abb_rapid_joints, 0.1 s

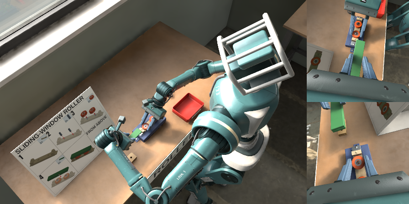R joints 48 1 -68 94 -131 68 -4, 386 196 54, 10 64 -76, 99 -15 0, 34. L joints 25 68 -15 103 -72 97 -74, 385 322 130, -8 -58 -81, -99 15 -1, 27. Torso joints 406. Base. Camera -43 771 1311, 31 -47 -83, -84 -54 -1
T_ROB_R: MoveAbsJ [47.9,1.1,-67.7,94.3,-130.5,67.9,-4.2], vmax, fine, tool0;
T_ROB_R: g_MoveTo 34.2;
T_ROB_L: MoveAbsJ [24.5,67.6,-14.7,102.6,-72.5,96.6,-74.2], vmax, fine, tool0;
T_ROB_L: g_MoveTo 26.6;
Set_torso [405.6];
Set_base [0.0,0.0,0.0];

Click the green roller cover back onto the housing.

T_ROB_R: g_MoveTo 56.2;
T_ROB_L: g_MoveTo 0.8;
Set_base [-0.1,-0.1,0.0];
